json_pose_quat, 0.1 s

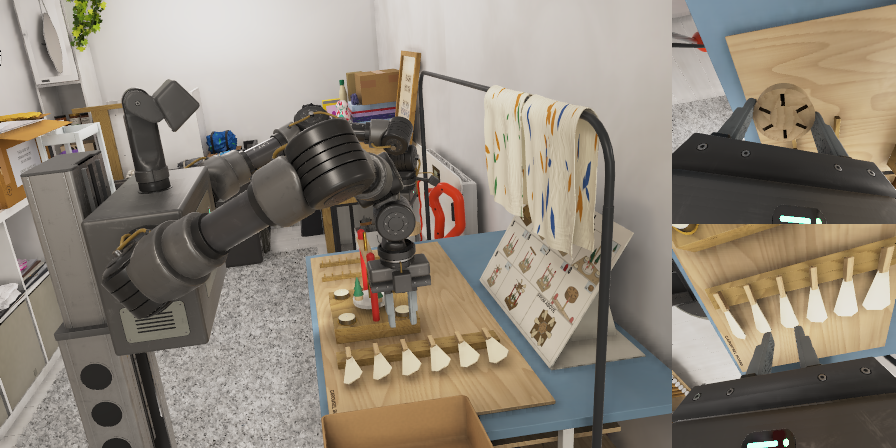R 502 -169 870, 1 2 -100, 100 0 1, 30. L 633 423 838, 1 0 -100, -37 -93 0, 75. Base. Camera 349 -1137 1407, 5 95 -32, 99 -8 -11
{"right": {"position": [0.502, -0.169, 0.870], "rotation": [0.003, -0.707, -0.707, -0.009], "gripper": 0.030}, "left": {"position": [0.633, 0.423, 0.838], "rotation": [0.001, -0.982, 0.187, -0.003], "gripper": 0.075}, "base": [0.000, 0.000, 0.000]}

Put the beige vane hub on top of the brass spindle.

{"right": {"position": [0.445, -0.139, 0.852], "rotation": [0.009, -0.707, -0.707, -0.014]}, "left": {"position": [0.610, 0.373, 0.884], "rotation": [0.003, -0.957, 0.289, 0.001], "gripper": 0.062}}
